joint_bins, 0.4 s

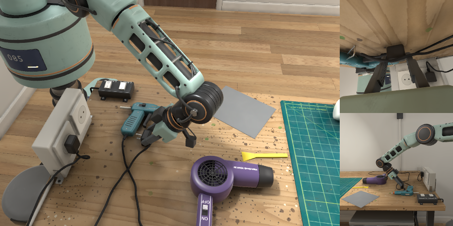R joints -56 85 7 38 -22 95 -17, 399 484 26, -9 -64 -76, 99 -14 0, 39. Torso joints 165. Camera 845 628 629, -67 -11 -74, -14 99 -2

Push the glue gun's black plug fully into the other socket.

131 110 140 153 111 121 145 92 131
